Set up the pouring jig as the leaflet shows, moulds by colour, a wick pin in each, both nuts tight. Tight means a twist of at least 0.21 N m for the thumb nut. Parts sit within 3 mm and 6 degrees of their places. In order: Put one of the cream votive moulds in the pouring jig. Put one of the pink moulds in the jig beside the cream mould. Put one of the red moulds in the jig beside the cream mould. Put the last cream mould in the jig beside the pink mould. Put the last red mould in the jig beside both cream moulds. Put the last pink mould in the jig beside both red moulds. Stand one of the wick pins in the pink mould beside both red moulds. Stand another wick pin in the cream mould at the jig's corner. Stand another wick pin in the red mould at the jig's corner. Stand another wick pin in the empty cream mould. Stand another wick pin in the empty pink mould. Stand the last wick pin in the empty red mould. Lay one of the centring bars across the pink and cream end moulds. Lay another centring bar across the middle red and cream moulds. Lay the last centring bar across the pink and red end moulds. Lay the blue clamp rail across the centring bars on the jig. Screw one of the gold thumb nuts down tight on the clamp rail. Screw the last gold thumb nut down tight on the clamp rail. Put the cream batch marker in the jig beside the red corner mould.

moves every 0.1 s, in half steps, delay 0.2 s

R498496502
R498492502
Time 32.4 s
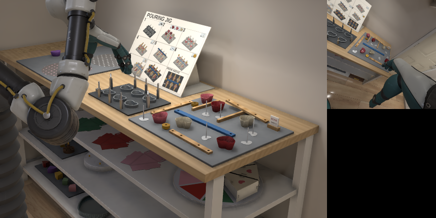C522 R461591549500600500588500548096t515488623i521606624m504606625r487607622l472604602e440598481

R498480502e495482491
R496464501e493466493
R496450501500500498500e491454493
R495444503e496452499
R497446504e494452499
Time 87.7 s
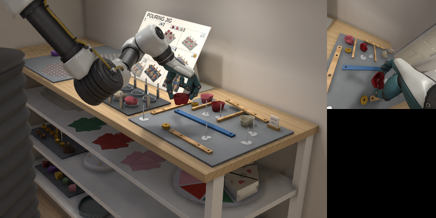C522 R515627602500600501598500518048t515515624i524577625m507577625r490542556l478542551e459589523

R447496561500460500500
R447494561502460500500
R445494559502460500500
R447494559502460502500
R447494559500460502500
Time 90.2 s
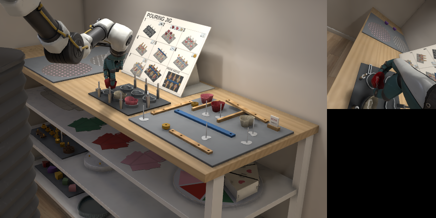C522 R451641676499600497466502594048t516515624i524577625m507577625r490543556l478542551e426584584

R498498498
Rt500513498
hold
hold
R496506497500498498500
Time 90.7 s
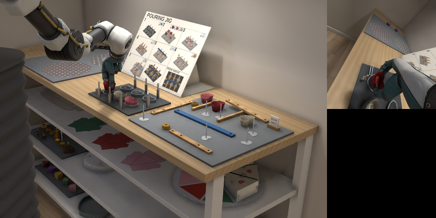C522 R450643677499600498464501593048t516515624i524577625m507577625r490543556l478542551e426582586

R494516497501498496500
R494522497499498496500
R496518497
R496510497
hold
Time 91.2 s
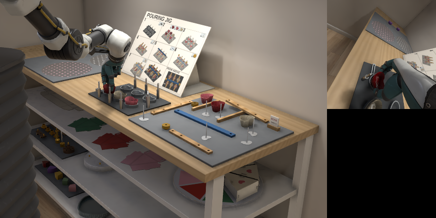C522 R449647677501600497463503593048t515515624i524577625m507577625r490543556l478542551e426582587

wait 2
Rt500507500i499497500m500497500
Rt499500500i500499500m500499500
Rt500498500i500502500m500502500
Rt500496500i500504500m500504500
Rt501494500i500508500m500508500r500499502l500499501
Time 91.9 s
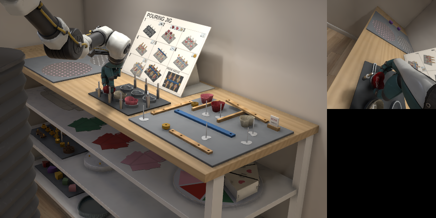C522 R449649677501600498463503593049t515514624i524578625m507577625r490543556l478542551e426582587

Rt500495500m500507500r501497503l501498505
Rt500497500i500504500r500498506l500499504
Rr500499504l501498504
R498488500l501499504
R498474500t500501500r500500502l501499504
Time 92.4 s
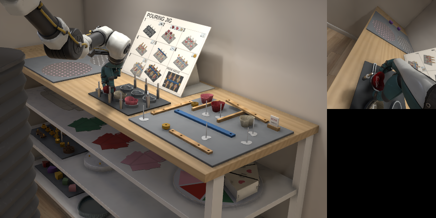C522 R449649677501600498463503593063t515507624i524586625m507585625r490540559l478540554e425582587

R501458496502502500500r500500502
R506446489502504500500r500500502
R520444473500514500500r500500502
R539450453500526500500r500500502
R553462439502534500500r500500502
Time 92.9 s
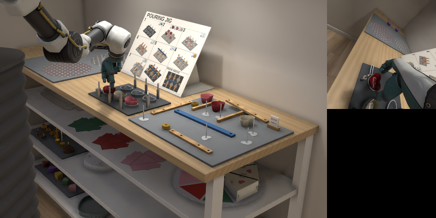C522 R450642676501600499464502593063t515508624i524586625m507586625r490540564l479539559e425584584

R558470436502536502500
R555478439502534502500
R548482446500530500500
R537490457500524500500
R525494469500518500500
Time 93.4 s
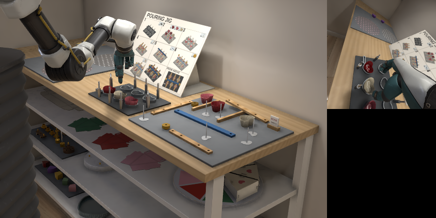C522 R463632662499600500491500600063t515508624i524586625m507586625r490540566l479539559e430594569

R515498480500512500500
hold
hold
hold
hold
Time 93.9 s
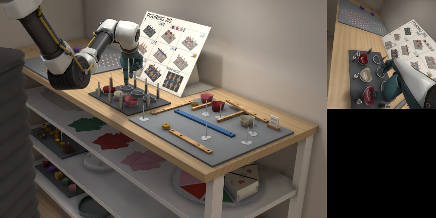C522 R469632655499600500505500600063t515508624i524586625m507586625r490540566l479539559e433597562

hold
B502497502
B508487509
B517473519
R508502501500500500500 B524462526
B528457530
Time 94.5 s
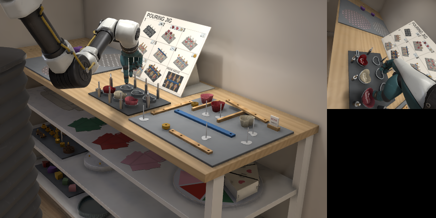C522 R469631658500600501503499600063t515508624i524586625m507586625r490540566l479539559e436597563

R508504503 B529456531
B525461528
B518471520
B510485511
hold
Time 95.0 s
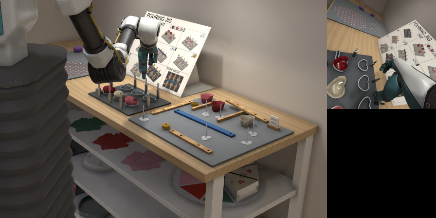C522 R484633678499600500493500600063t515508624i524586625m507586625r490540566l479539559e457597579

hold
hold
hold
hold
hold
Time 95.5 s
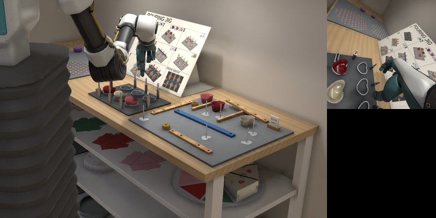C522 R482631679500600501492499600063t515508624i524586625m507586625r490540566l479539559e459597582

hold
hold
hold
hold
R516494484500510500500t500502500
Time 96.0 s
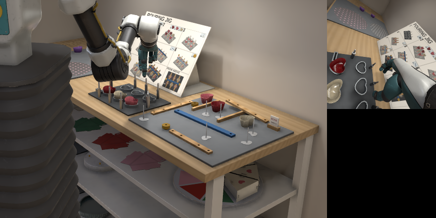C522 R483632680500600500492500600063t515508624i524586625m507586625r490540566l479539559e460597582

R537490471500520500500t500506500i500497500m499497500r500500499
R553492455500528500500t500503500r500500501
R560494446500534500500t500504500r500500499
R565496441500538500500t500499500m500499500r500500501
R565496441500538500500
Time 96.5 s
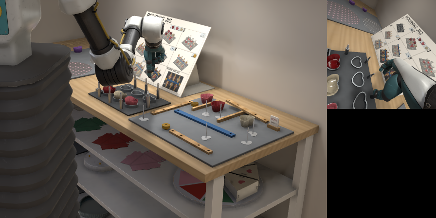C522 R491631673500600500507500600057t515512624i524583625m506583625r490540566l479539559e464598577

R567498443500538500500
R567498443500538498500
R567500443498538498500
R567500441498540500500
R567500443500538500500
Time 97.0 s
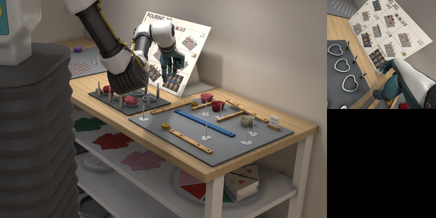C522 R509631659500600501540499592057t515511624i524583625m506583625r490540566l479539559e475598562

R569500443500538500500
R567502443500538500500
R567502441498538500500
R567504443498538500500
R567502445498538498500
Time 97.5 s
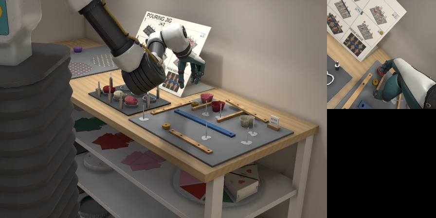C522 R527632644500600501568500573057t515511624i524583625m506583625r490540566l479539559e487593549

R567504443500540498500
R567504443500538500500
R567508443500538500500
R567510443498538500500
R567514443498538500500
